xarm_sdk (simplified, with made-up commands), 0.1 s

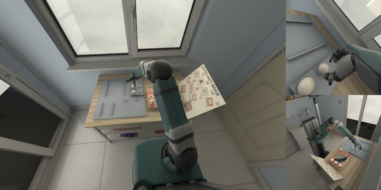R 694 196 856, 0 0 -100, 96 27 0, 50, tips 15 14 124, 24 79 125, 6 80 125. Base. Head -5 52. Camera 15 167 1528, 61 -6 -79, -9 -100 0
arm.set_servo_cartesian([693.9, 196.2, 856.1, -180.0, 0.1, 106.0])
arm.set_gripper_position(444)
arm.move_thumb(15.3, 14.1, 124.2)
arm.move_index(23.8, 78.8, 125.0)
arm.move_middle(6.1, 79.7, 125.4)
base.move(0.0, 0.0, 0.0)
head.move(-5.1, 51.9)

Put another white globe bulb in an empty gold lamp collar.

arm.set_servo_cartesian([692.1, 199.4, 831.8, -180.1, 0.1, 105.9])
arm.set_gripper_position(363)
arm.move_thumb(15.3, 19.1, 124.2)
arm.move_index(23.8, 73.8, 125.0)
arm.move_middle(6.1, 74.7, 125.4)
